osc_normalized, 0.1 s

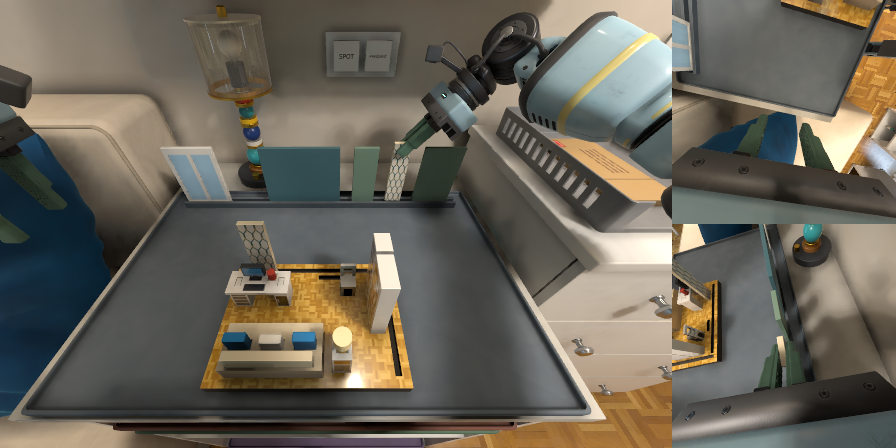R 672 -135 155, 0 64 -76, 100 -1 0, 7. L 431 358 197, 1 0 -100, -100 0 -1, 45. Base. Head 0 45. Camera 223 0 392, 71 0 -71, 0 -100 0

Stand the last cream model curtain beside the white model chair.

[-0.074, 0.057, 0.013, 0.001, 0.025, -0.001, 0.92, 0.000, 0.000, 0.000, 0.000, 0.000, 0.000, 0.18, 0.000, 0.000, 0.000, 0.000, 0.000]
